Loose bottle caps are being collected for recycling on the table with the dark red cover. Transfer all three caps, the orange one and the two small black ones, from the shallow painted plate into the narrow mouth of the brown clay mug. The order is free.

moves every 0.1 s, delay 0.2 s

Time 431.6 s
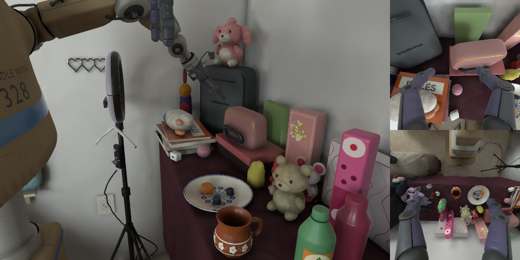C520 R486503375500600500475500597126t500426646i500574647e451439327 L519560523559576525539500408082t500550646i500451647e454482460

Le503509497
L499498499e507519492
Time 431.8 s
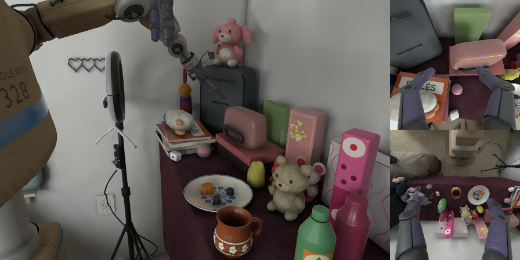C520 R486503375500600500475500597126t500426646i500574647e451439327 L519560523559576525539500408082t500550646i500451647e454482460

Le508525490
Le507528490
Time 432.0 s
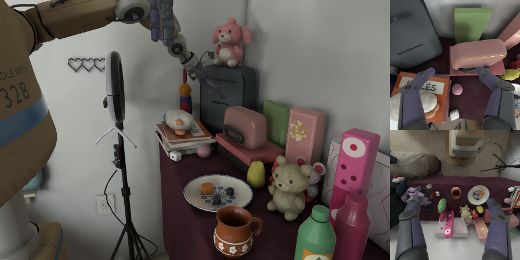C520 R486503375500600500475500597126t500426646i500574647e451439327 L519560523559576526539500408082t500550646i500451647e455485458

Le506530493
Le504529495
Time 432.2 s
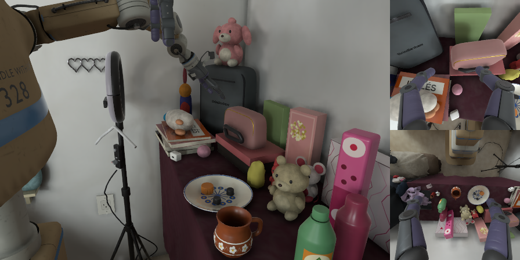C520 R486503375500600500475500597126t500426646i500574647e451439327 L519560523559577526539500408082t500550646i500451647e457491456

L499498499e503530498
Le502530499
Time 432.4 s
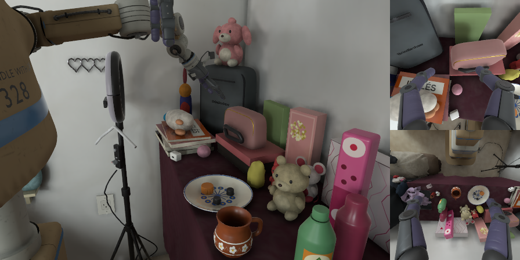C520 R486503375500600500475500597126t500426646i500574647e451439327 L519560523559577525539500408082t500550646i500451647e458497454

Re501501502 Le500528500
Le499527502
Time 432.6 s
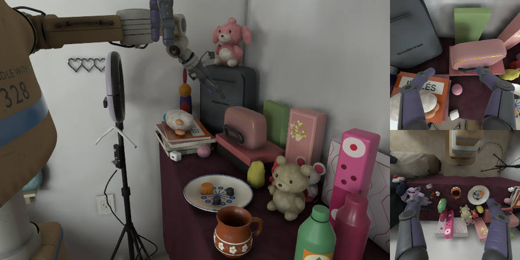C520 R486503375500600500475500597126t500426646i500574647e451439327 L519560523559577525539500408082t500550646i500451647e459503454

Le498528503
Le496527506
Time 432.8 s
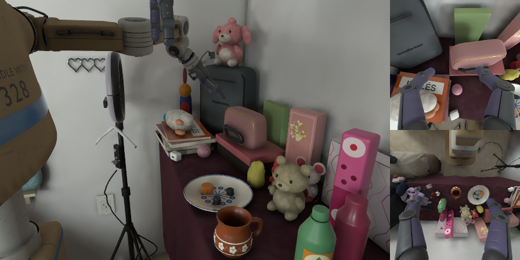C520 R486503375500600500475500597126t500426646i500574647e451439327 L519560523559577525539500408082t500550646i500451647e458508454

Le495527506
Le494527507
